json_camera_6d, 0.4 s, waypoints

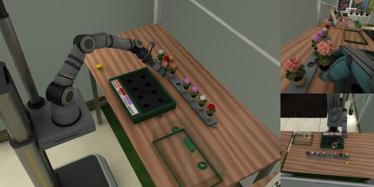R 135 -122 1577, 62 39 68, 32 67 -67, 22, tips 13 21 104, 17 55 105, 4 55 105. Base. Camera 1116, -1 -71 -70
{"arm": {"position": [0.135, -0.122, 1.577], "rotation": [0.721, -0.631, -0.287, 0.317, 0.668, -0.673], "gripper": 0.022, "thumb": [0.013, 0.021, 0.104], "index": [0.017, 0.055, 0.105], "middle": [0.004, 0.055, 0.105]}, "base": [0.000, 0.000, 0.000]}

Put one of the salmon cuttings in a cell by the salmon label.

{"arm": {"position": [0.032, -0.138, 1.589], "rotation": [0.724, -0.628, -0.286, 0.312, 0.668, -0.675], "gripper": 0.007, "thumb": [0.013, 0.024, 0.104], "index": [0.017, 0.053, 0.104], "middle": [0.004, 0.053, 0.105]}, "base": [0.000, 0.000, 0.000]}
